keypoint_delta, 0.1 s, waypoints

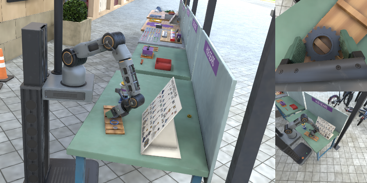R -62 730 1451, -66 64 40, 52 0 86, 75. Base. Camera 1617, 4 37 93, 99 -11 0

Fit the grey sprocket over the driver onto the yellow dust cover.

R500485505503500505497500495
